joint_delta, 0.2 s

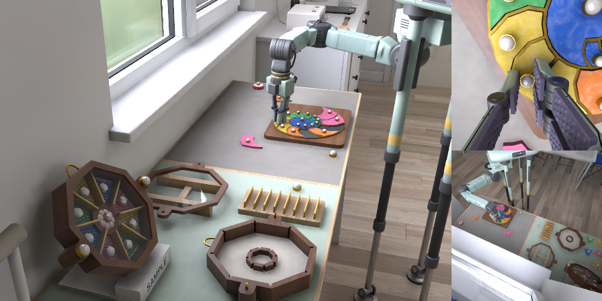R joints -23 94 -84 106 -85 94 -159, 340 471 41, 0 0 -100, -95 -32 0, 14. Torso joints 571. Base. Camera -1047 1415 756, 79 -42 -45, -47 -88 0

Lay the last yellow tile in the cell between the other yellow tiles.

R500500500500500500500513 B500500500
